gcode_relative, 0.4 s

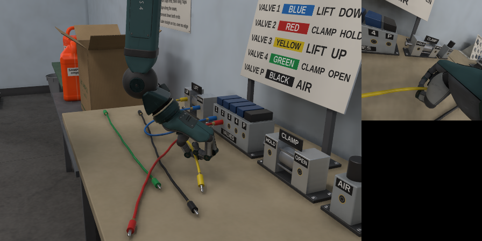R 509 -178 32, 19 17 -97, 73 -68 2, 0, tips 17 41 107, 19 51 108, 7 44 67. Base. Camera 187 -928 406, 32 89 -32, 94 -34 1

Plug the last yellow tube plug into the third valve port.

G91 G1 X-0.2 Y-4.4 Z-22.1 A0.0 B0.1 C-0.4 S0.1
